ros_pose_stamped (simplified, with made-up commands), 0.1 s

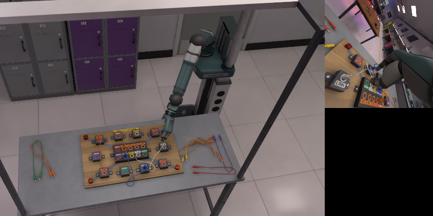R 463 608 160, 39 10 -92, 20 96 19, 16, tips 15 25 124, 16 68 125, 6 43 74. Base. Camera 852 1724 1846, -20 -61 -77, -98 19 10
pose: {position: {x: 0.4634, y: 0.6083, z: 0.1595}, orientation: {x: 0.119, y: 0.972, z: 0.074, w: 0.190}}
gripper: {position: 0.0159}
thumb: {thumb_x: 0.0153, thumb_y: 0.0250, thumb_z: 0.1242}
index: {index_x: 0.0156, index_y: 0.0683, index_z: 0.1253}
middle: {middle_x: 0.0065, middle_y: 0.0433, middle_z: 0.0740}
base: {forward: 0.0000, left: 0.0000, turn_left: 0.000}

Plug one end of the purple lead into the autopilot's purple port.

pose: {position: {x: 0.4629, y: 0.6078, z: 0.1600}, orientation: {x: 0.119, y: 0.972, z: 0.074, w: 0.191}}
thumb: {thumb_x: 0.0155, thumb_y: 0.0243, thumb_z: 0.1242}
index: {index_x: 0.0155, index_y: 0.0684, index_z: 0.1253}
middle: {middle_x: 0.0064, middle_y: 0.0434, middle_z: 0.0733}
base: {forward: -0.0423, left: 0.0000, turn_left: 0.001}
